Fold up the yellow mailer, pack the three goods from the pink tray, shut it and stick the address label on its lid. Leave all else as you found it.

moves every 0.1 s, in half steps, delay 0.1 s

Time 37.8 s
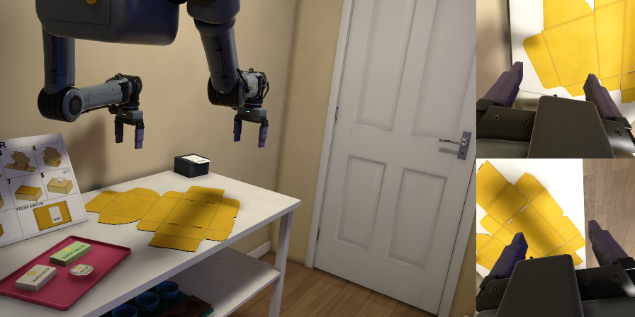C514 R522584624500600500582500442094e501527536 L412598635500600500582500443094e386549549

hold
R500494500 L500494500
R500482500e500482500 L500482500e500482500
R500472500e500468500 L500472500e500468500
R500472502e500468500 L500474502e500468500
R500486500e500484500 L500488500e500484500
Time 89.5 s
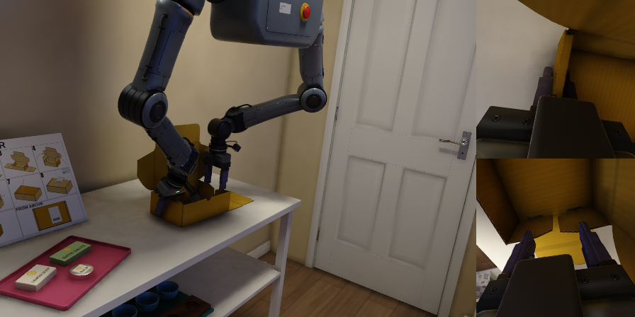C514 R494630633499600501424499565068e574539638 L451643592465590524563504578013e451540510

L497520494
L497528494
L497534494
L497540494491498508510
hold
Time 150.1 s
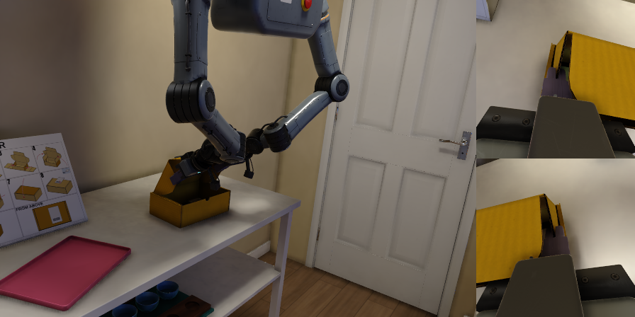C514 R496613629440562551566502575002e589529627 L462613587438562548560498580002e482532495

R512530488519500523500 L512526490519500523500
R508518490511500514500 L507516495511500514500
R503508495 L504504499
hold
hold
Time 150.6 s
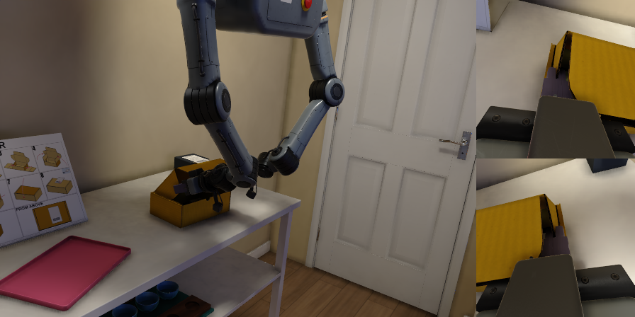C514 R498618627431543558566503575002e583532617 L465618585429543556561497580002e490534504

L500500500500500498518
hold
hold
hold
hold
hold
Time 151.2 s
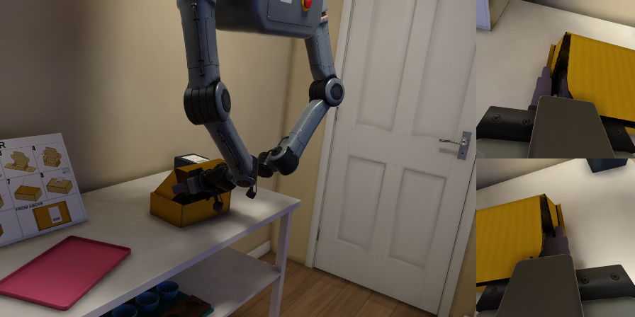C514 R498618627431544558566503575002e583532617 L465618585429543555560497580020e490534504

L503498495
L519488482
L533478469496502501507
L529476460488508500500
L510480457477514498512
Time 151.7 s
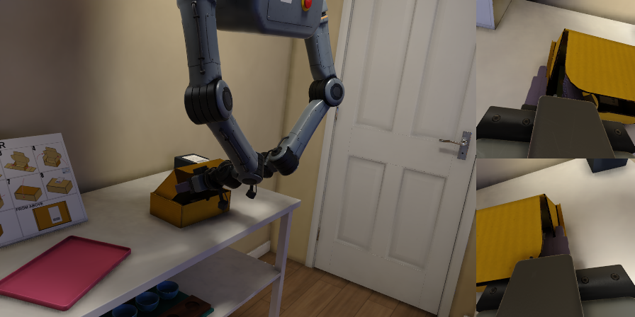C514 R498618627431543558566503575002e582532616 L470615581430545555562499579027e491532500

L489484455467518496500
L476486462458524494513
L474482468458530492500
L477476476461538489512
L483468487466544484500
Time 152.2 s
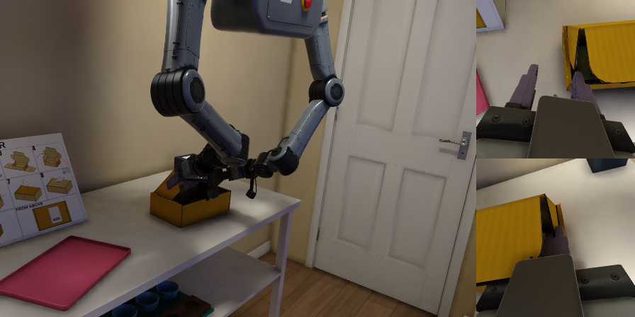C514 R498618627431543558566503575002e583532616 L466610570446568550578519559059e476526481

L488462500474548481510
L494456509480550479500
L498454513482550479510
L503458514484546479500e397448495
L503464514486540480500e408456509
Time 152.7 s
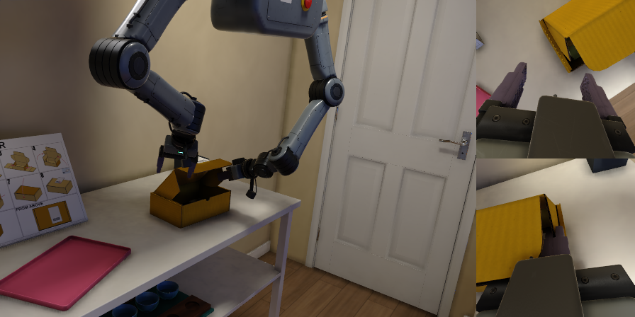C514 R498618627431543558566503575002e583532616 L464598571483586549598512513084e447513470

L506470519488538480507e419468525
L511476528488540478500e422484551
L513482534486540478500e433504574
L523496555484540479500e456538602
L535510577483538477500e478560632
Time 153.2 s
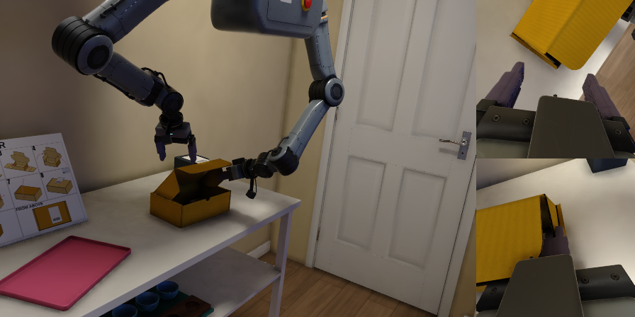C514 R498618627431543558566503575002e583532616 L467592580519592536595492470091e424509486

L542514592485536476500
L542514592485536476500
L544516593486536478500
L541514588486534480500
L527506556491522485500
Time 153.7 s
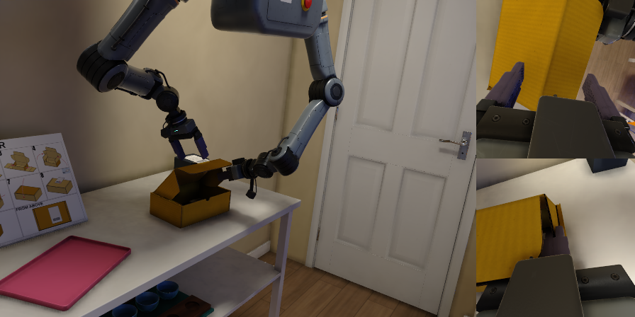C514 R498618627431543558566503575002e582532616 L477595603544589515578471445091e424520519

L510500519
L502502498498500500500
hold
L500502500
L503516495500500500500
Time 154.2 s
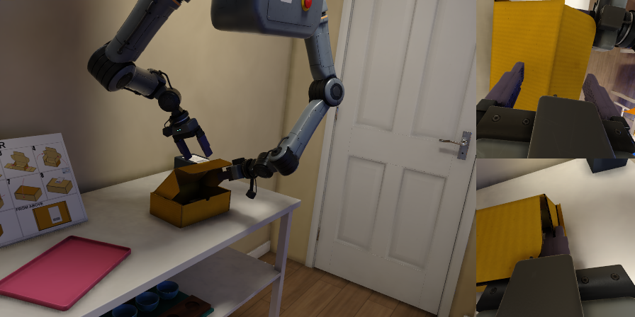C514 R498618627431543558566503575002e582532616 L480596607548587509573466441091e426521532

R502502498498498500518 L507532493500502500497
L511540492
L509538492
L505524493500500500500
hold
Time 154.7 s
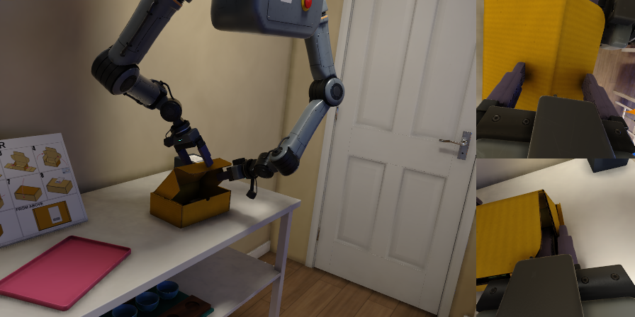C514 R499618626431544558565503576019e583532617 L482604605549587509572466440088e428523532

R498500500500500500500 L500504498
R500498500
R518488486
R537478471502500498494
R545478481502496487500
R542486506501488475488
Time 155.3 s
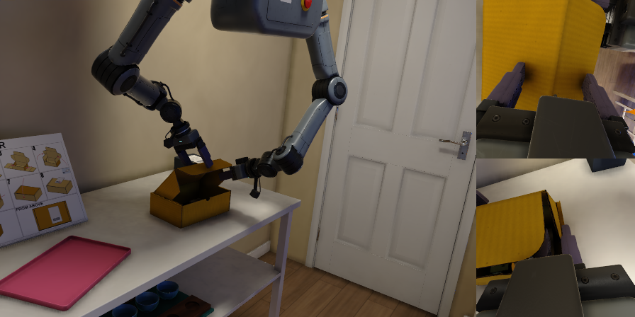C514 R504616622432545558565501576020e589530617 L482605605549587509572466440088e428523532

R539494533503480461500
R533502547501474453487 L500502500500500500497
R515506556499468451500 L502506500503500504500
R496508556497464452500 L504510497505500507496
R475510552495462454500 L506510497508500509500
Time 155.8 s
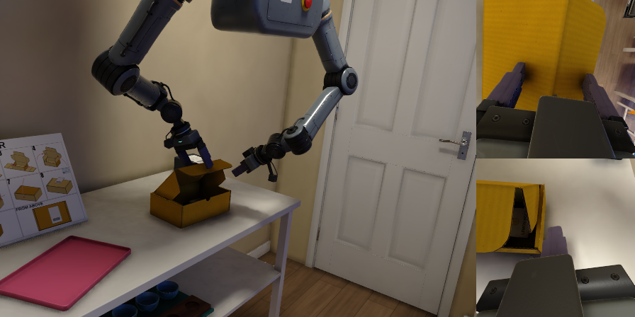C514 R512615632441567545545480587000e598522637 L482605605547588510573467440087e429523531

R456512549492460457500 L505510495508500511500
R449512544490460459500e462478589 L505510495508500509500
R449510542489462463500e453484576 L505510495507500507500
R451510540489464465500e449494552 L504510497508500509497
R453510540489466465500e441506534 L504508497508500509500
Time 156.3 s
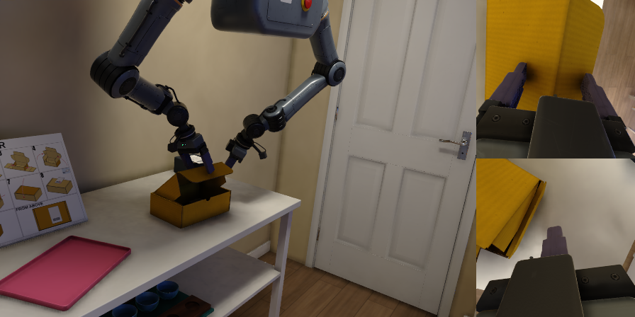C514 R500618646463591519496478597000e587516663 L483608604539591517575480437081e430524525

R454510537489466465500 L504508497505500507500
R447512534489462465500 L504508497506500509500
R440516526487460464500 L502508498508500509496
R431522503485458464500 L502510498510500508500
R422526474484456468500 L502510498508500511500
